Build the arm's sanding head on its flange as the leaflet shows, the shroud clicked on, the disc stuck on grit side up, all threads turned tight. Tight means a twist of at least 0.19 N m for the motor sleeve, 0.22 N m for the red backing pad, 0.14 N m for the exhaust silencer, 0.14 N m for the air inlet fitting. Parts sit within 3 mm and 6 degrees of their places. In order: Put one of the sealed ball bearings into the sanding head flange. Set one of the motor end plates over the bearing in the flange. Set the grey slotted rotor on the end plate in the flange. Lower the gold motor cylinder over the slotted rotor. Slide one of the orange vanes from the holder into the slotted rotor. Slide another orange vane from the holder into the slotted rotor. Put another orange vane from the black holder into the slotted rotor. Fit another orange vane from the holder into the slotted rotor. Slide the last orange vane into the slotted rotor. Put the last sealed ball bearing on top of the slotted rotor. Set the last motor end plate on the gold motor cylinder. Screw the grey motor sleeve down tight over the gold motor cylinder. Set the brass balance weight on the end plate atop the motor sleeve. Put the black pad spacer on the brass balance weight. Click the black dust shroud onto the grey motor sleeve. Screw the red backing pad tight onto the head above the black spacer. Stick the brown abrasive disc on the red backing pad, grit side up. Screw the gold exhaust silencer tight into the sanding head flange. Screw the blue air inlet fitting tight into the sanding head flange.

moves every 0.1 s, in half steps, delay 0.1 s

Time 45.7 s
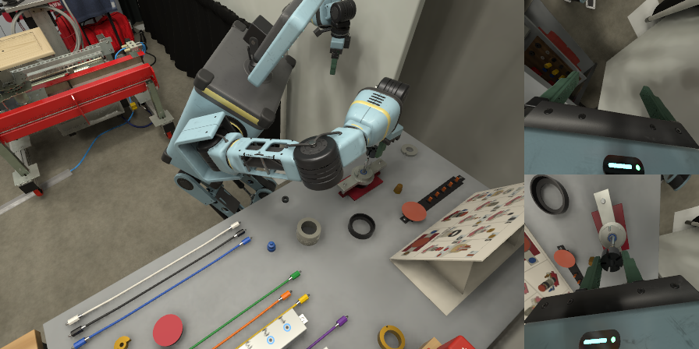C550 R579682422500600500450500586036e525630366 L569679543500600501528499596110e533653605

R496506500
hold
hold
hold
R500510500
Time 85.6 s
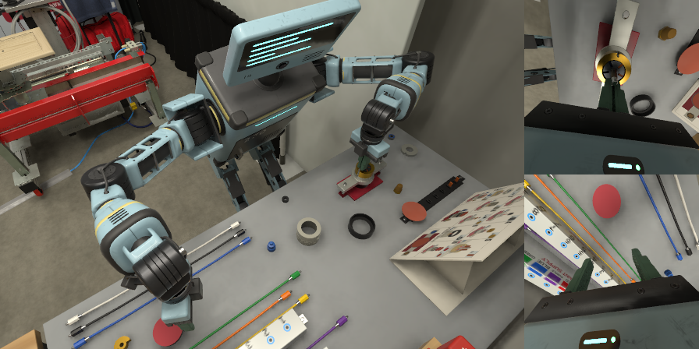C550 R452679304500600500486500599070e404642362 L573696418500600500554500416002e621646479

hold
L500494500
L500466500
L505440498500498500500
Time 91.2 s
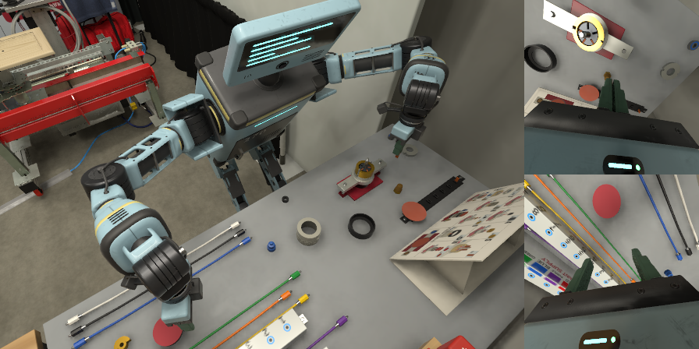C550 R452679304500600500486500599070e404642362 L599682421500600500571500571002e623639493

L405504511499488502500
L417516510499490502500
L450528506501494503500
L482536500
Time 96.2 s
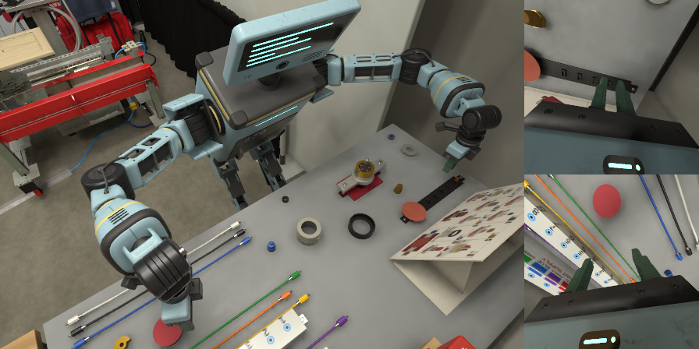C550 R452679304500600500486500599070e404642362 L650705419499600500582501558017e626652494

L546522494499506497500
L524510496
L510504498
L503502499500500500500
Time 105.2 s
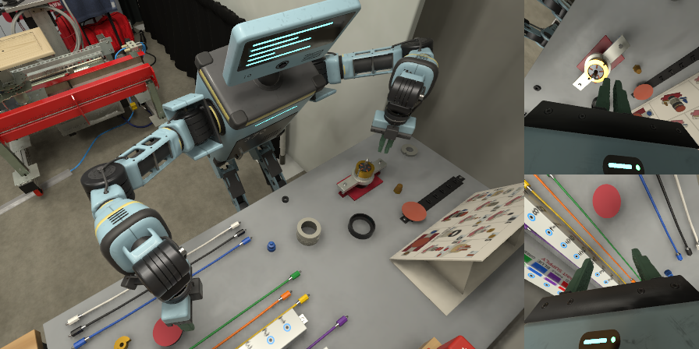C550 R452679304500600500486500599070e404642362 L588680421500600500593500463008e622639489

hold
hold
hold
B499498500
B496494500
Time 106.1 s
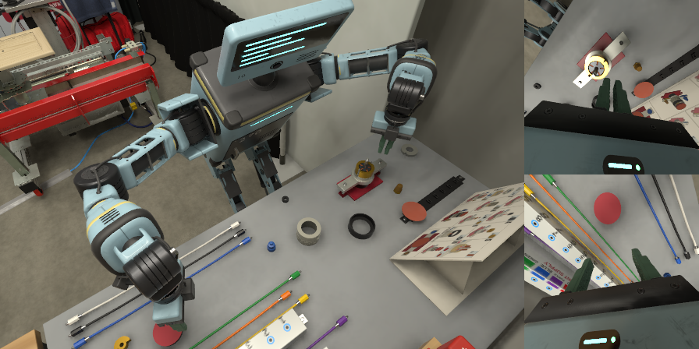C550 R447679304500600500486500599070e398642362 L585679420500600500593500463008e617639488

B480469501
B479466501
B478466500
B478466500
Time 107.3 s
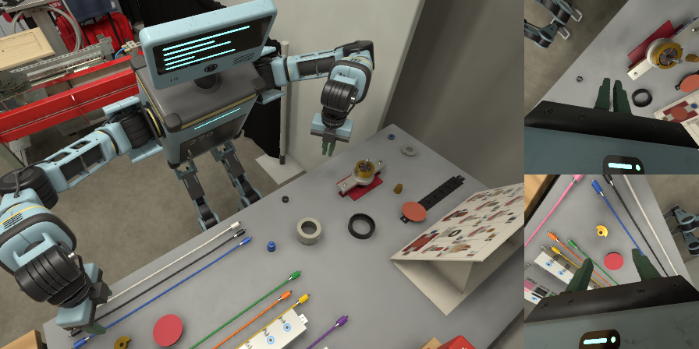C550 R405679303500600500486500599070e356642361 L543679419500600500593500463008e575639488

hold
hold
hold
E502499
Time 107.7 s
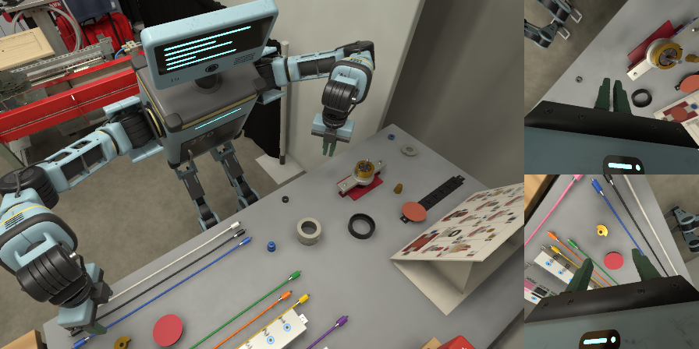C550 R405679303500600500486500599070e357642361 L543679419500600500593500463008e575639488

E518498
E548496
E582494
E609492
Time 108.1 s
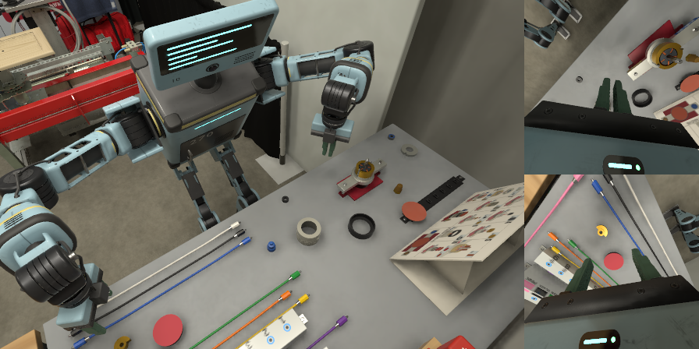C550 R405679303500600500486500599070e356642361 L543679419500600500593500463008e575639488

E622491
E618491
E597492
E563495
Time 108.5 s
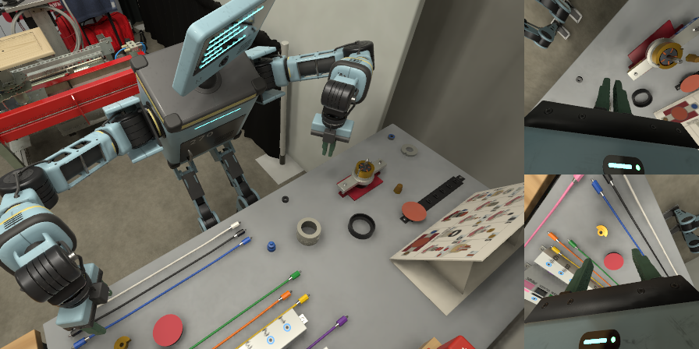C550 R405679303500600500486500599070e356642361 L543679419500600500593500463008e575639488

hold
hold
hold
hold
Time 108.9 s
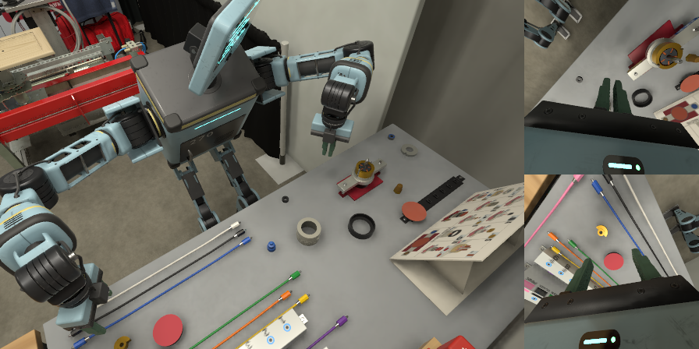C550 R405679303500600500486500599070e356642361 L543679419500600500593500463008e575639488

hold
hold
L525504519500500500536
L553508539
L571512554
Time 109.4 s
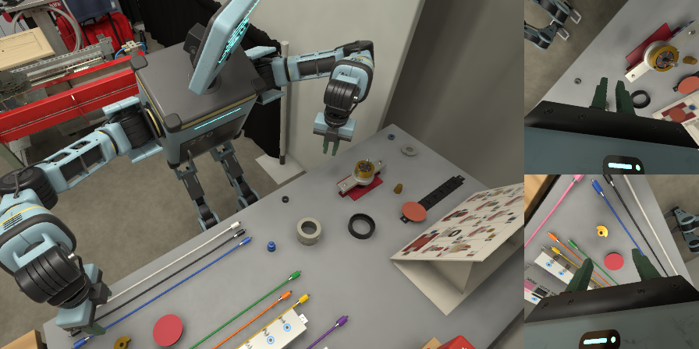C550 R405679303500600500486500599070e356642361 L545679420500600500593500463016e575640490

L577512561
L579512560e506520576
L581514560e502518575
L581516560
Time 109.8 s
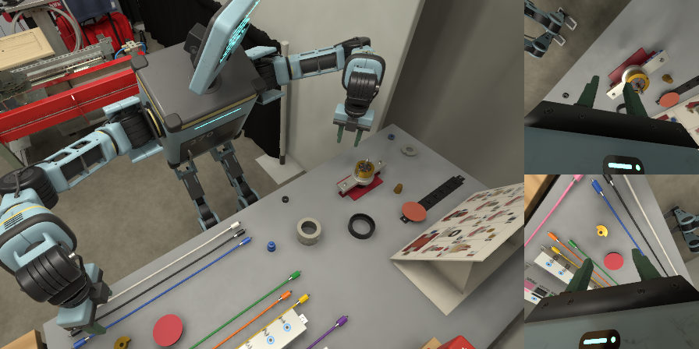C550 R405679303500600500486500599070e356642361 L562682433500600500593500463044e578645506

L580522562
L577532561
L576540557
L573546556
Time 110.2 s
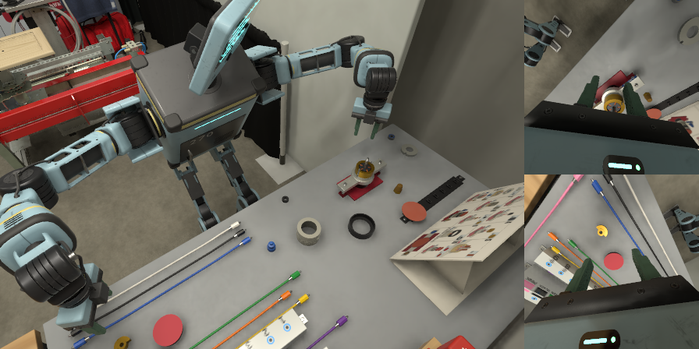C550 R405679303500600500486500599070e356642361 L582688448500600500593500463044e577651521

L571546555
L573546554
L573546554
L573548556
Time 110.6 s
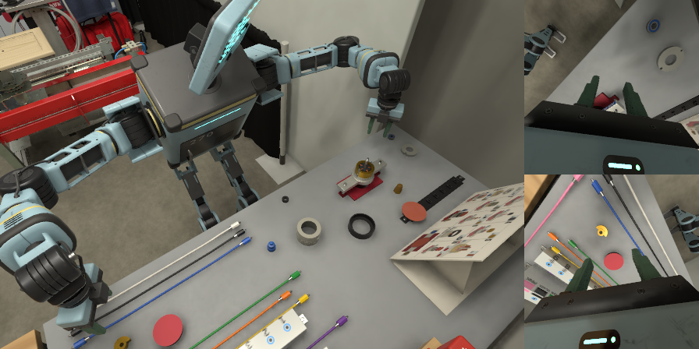C550 R405679303500600500486500599070e356642361 L596697458500600500593500463044e575657531

L571548556
L571546555
L568544551
L554534541
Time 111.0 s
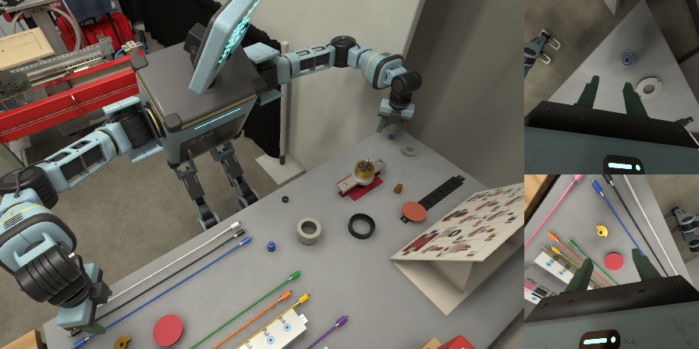C550 R405679303500600500486500599070e356642361 L614709472499600500593501463044e573660537

L537522528
L520512515
hold
L500500500
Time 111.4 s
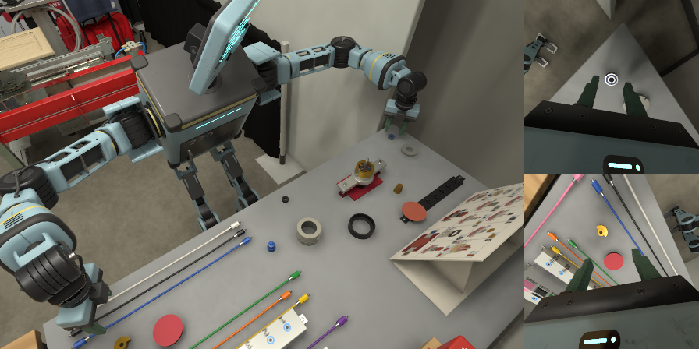C550 R405679303500600500486500599070e356642361 L621713477499600500593500463044e573661538

L500500500
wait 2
L499516498
L497530497
L497530497
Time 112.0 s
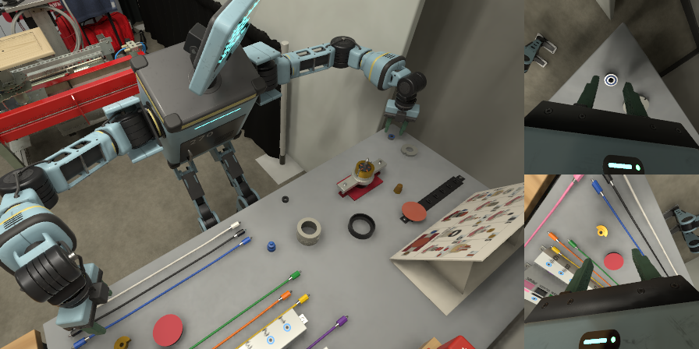C550 R405679303500600500486500599070e356642361 L621715477500600500593500463044e573661538

L499524498
L500514500
hold
L500500500
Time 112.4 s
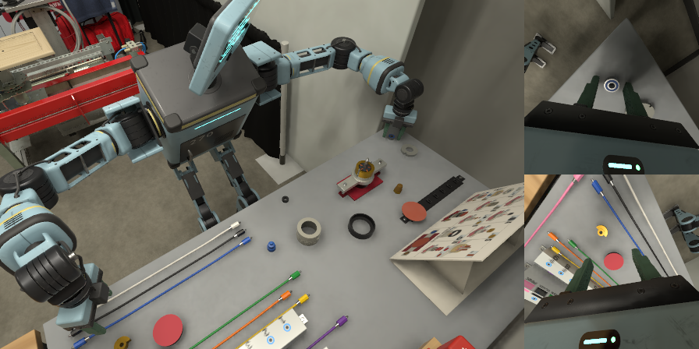C550 R405679303500600500486500599070e356642361 L620720476500600500593500463044e573662537

L500500500498500501460
L500500500498500501460
L500500500500500500460
L500500500
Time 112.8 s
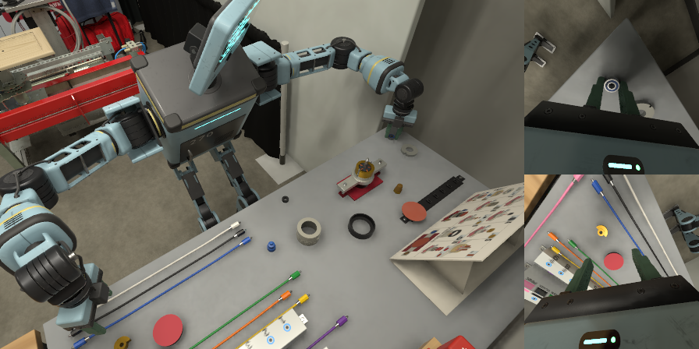C550 R405679303500600500486500599070e356642361 L620720476499600499593500463025e573662538

hold
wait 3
L496470493
L485442482
L467434456
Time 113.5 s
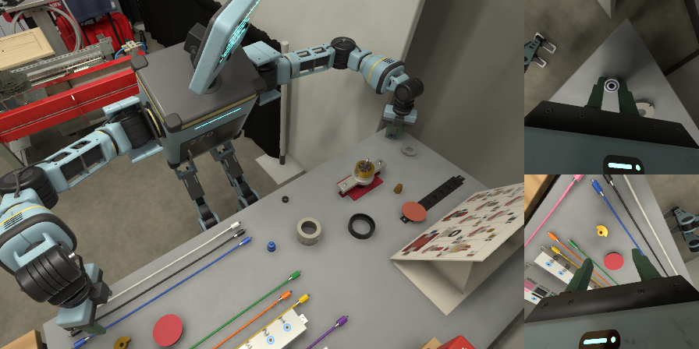C550 R405679303500600500486500599070e356642361 L620718476499600499593500463024e573662538

L451442434
L443444424
L441446425
L441448425
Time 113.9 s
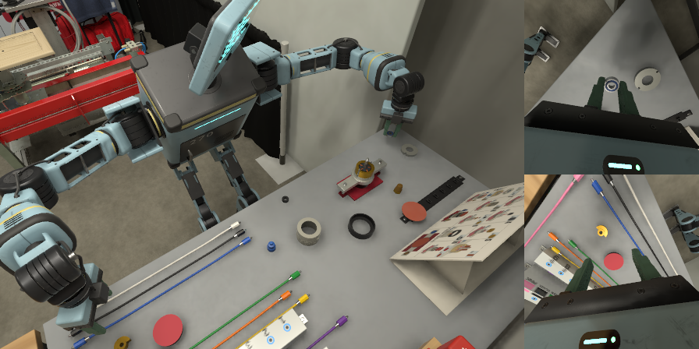C550 R405679303500600500486500599070e356642361 L610704463500600499593500463024e575659532

Re500500500 L443448424e513478445
L443446424e511472439
L441446425
L441452425
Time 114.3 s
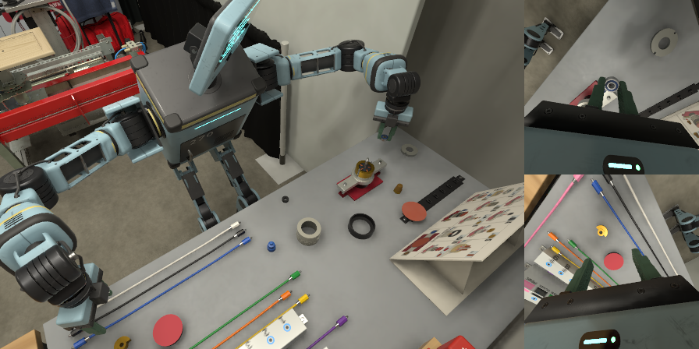C550 R405679303500600500486500599070e356642361 L599694449500600499593500463023e578655520

L441456423
L439462419
L441474423e495474428
L456492443
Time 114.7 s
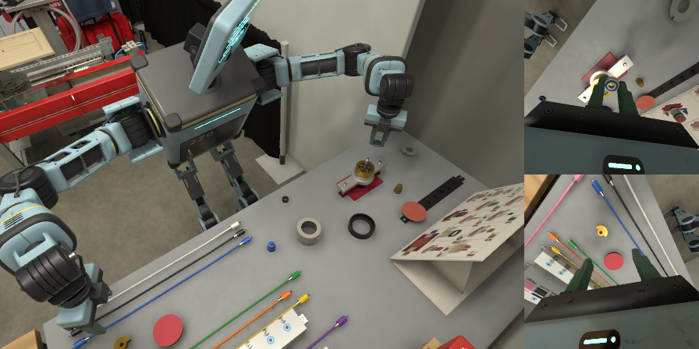C550 R405679303500600500486500599070e356642361 L584682430500600500593500463023e579650503

L473506465
L489510485
L496506495
hold
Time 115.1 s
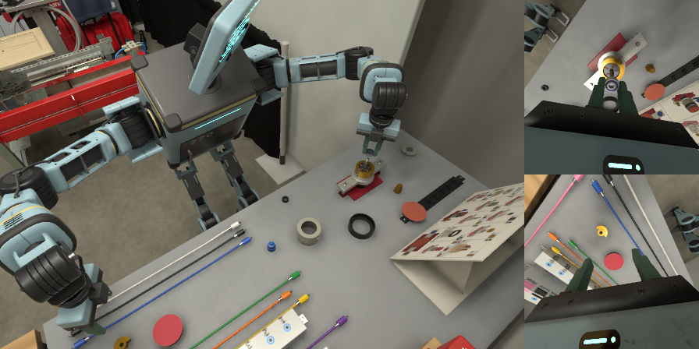C550 R405679303500600500486500599070e356642361 L577682421500600500593500463023e578648495

L499500498
hold
L500500500
L500502500
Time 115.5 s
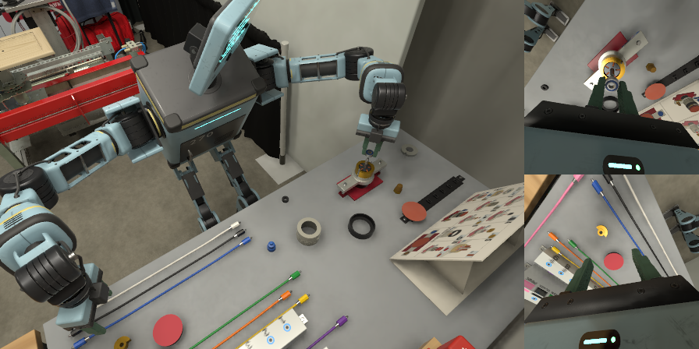C550 R405679303500600500486500599070e356642361 L577682420500600500593500463023e578648495

L501514502
L503524501
L502524499
L500518500
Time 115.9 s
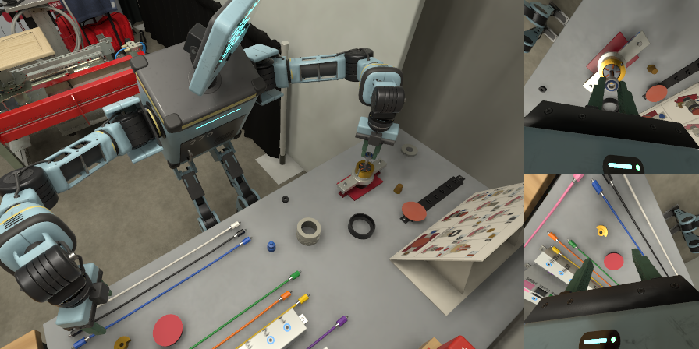C550 R405679303500600500486500599070e356642361 L577685421500600500593500463023e578650496

R500500500 L500514500
L500514500
L500514500
L500514500
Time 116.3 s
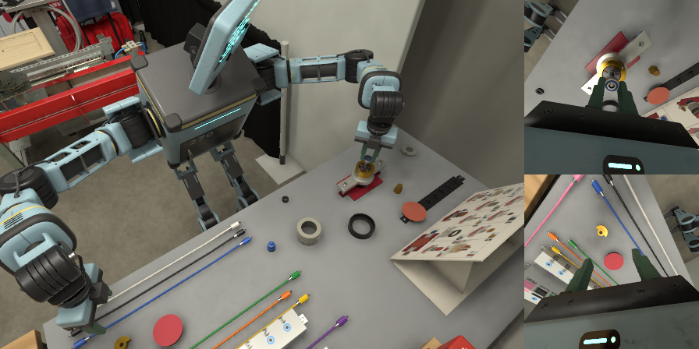C550 R405679303500600500486500599070e356642361 L577689420500600499593500463023e579651496

hold
L500502500
hold
hold
L500518500
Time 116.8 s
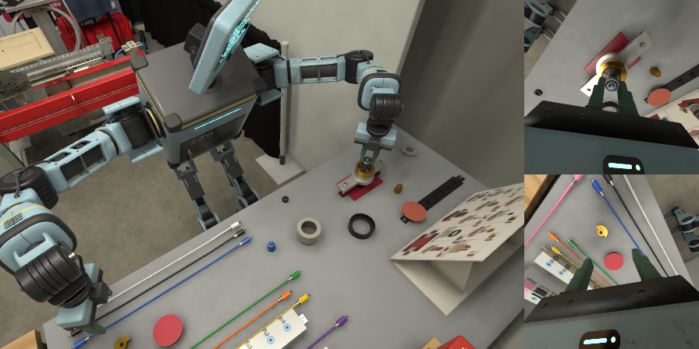C550 R405679303500600500486500599070e356642361 L577691420500600500593500463023e579652496

L500536500
L500536500
L500524500
L500512500
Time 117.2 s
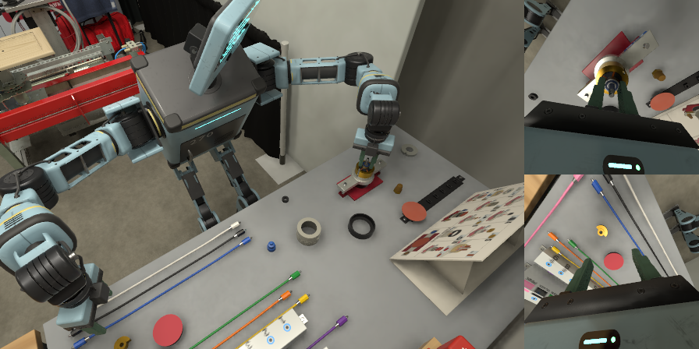C550 R405679303500600500486500599070e356642361 L577697420499600500593500463023e579655497

L500504500500500500513
hold
hold
hold
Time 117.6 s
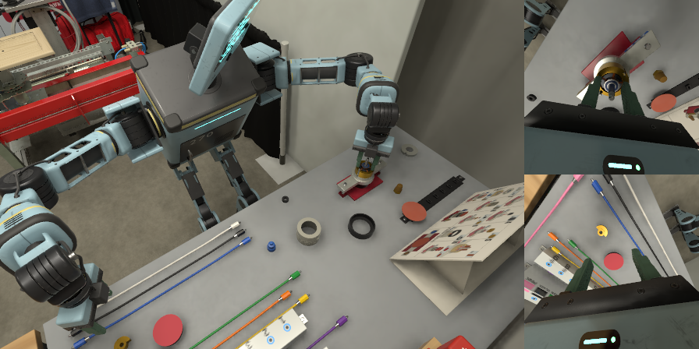C550 R405679303500600500486500599070e356642361 L577698420499600499593500463036e579655497

L500494500
L500468500
Re500500500 L503442501e497472497
L516432511
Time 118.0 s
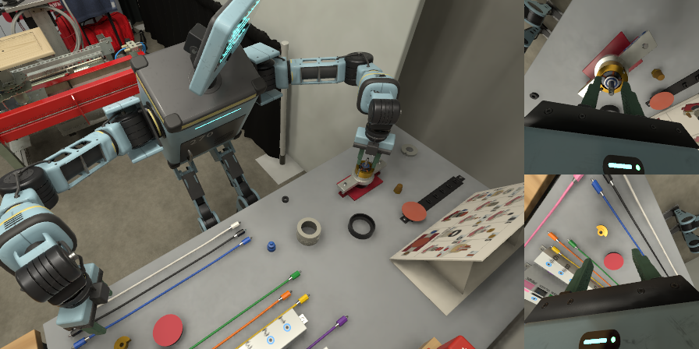C550 R405679303500600500486500599070e356642361 L577693420500600499593500463036e579654497

L533440525500500500540
L555468539500500500540
L573496549500500500539
L581516555
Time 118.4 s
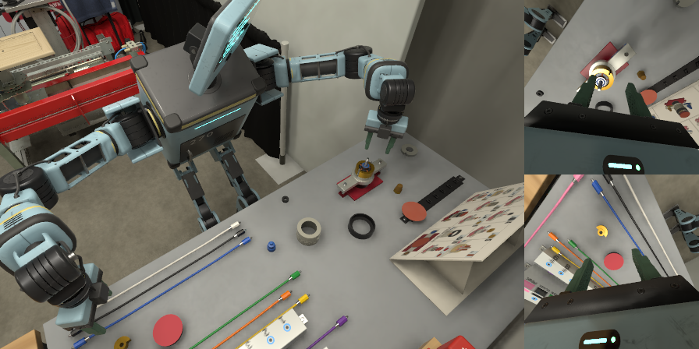C550 R405679303500600500486500599070e356642361 L586683427500600499593500463060e579650500

L579528554e500510544
L574540551
L570548546
L568554547
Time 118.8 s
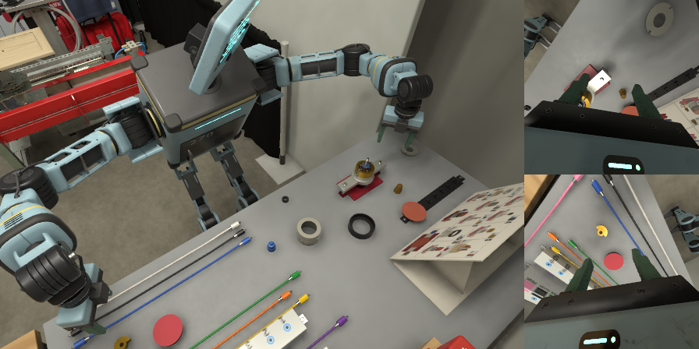C550 R405679303500600500486500599070e356642361 L602689437499600499593500463077e579653509

L568554547
L568554547
L568554547
L566552548
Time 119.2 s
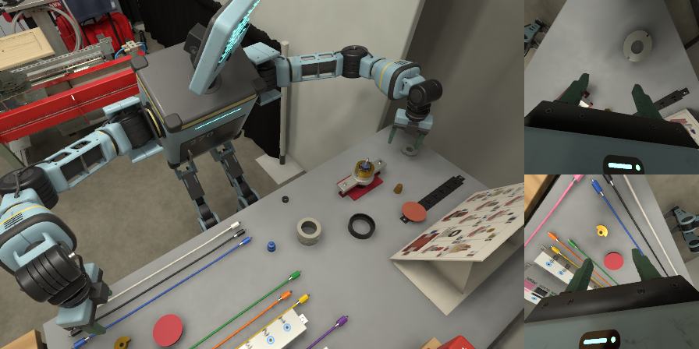C550 R405679303500600500486500599070e356642361 L619703448499600499593501463077e579658514

L563550544e502508499
L549538532
L532524521
L516514511
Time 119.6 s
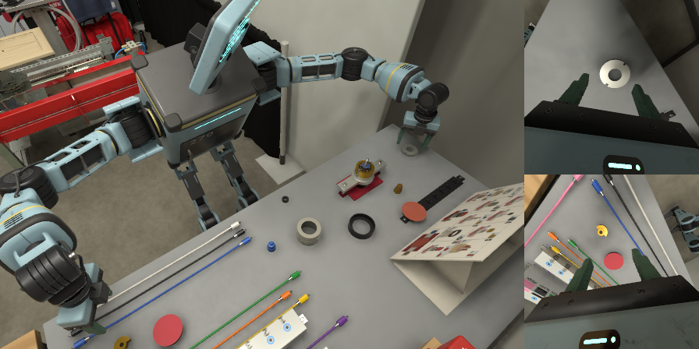C550 R405679303500600500486500599070e356642361 L631712457499600499593501463077e579660514

L508506504
hold
hold
hold
L497514499
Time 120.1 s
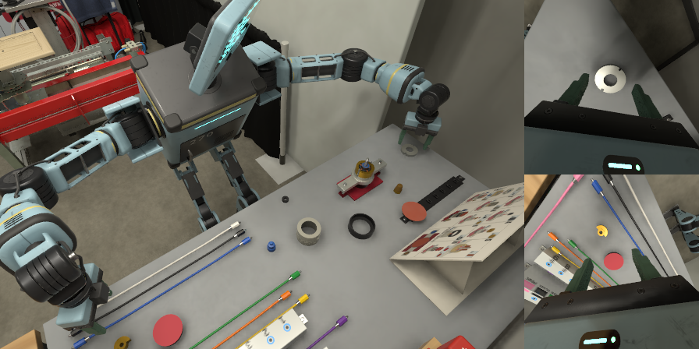C550 R405679303500600500486500599070e356642361 L633714458499600499593500463077e579661514

L495528497
L497530497
L499524498
L500512500
